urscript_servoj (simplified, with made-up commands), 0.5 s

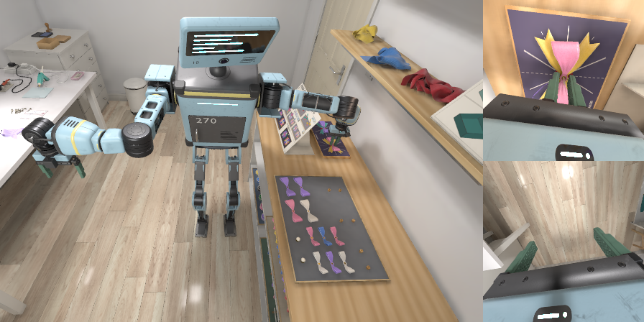R joints 108 -2 85 98 91 95 84, 376 -580 227, 0 0 -100, 0 100 0, 110. L joints 120 71 116 83 -100 -55 22, -81 726 42, 0 -1 -100, -14 -99 1, 17. Torso joints 460. Base. Camera 1056 5 969, -72 10 -69, 6 100 8
right: servoj([1.8813, -0.0297, 1.4881, 1.7083, 1.5948, 1.6535, 1.4651])
right: rq_move(0)
left: servoj([2.1007, 1.2458, 2.0164, 1.4452, -1.7372, -0.9686, 0.3761])
left: rq_move(215)
set_torso([0.460])
set_base([0.000, 0.000, 0.0000])

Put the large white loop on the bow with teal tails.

right: servoj([1.8811, -0.0298, 1.4882, 1.7075, 1.5948, 1.6534, 1.4660])
left: servoj([2.1106, 1.1314, 1.8591, 1.5399, -1.6840, -1.1120, 0.3732])
left: rq_move(185)
